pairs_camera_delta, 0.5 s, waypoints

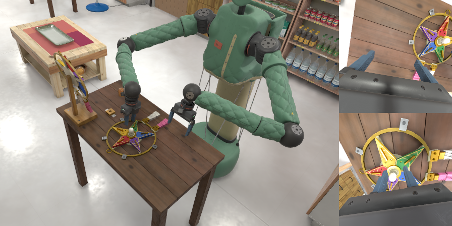R -222 45 1526, -15 79 59, 61 -39 69, 41. L 46 73 1404, -29 82 49, -74 -52 42, 110. Base. Camera 1159, 8 -74 -66

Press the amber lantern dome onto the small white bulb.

R: position x=-48 y=-115 z=+121 rotation rx=-0.6 ry=-31.3 rz=-11.2 grip=+27 | L: position x=+0 y=-1 z=+0 | base forward=+0 left=+0 turn_left=+0.0
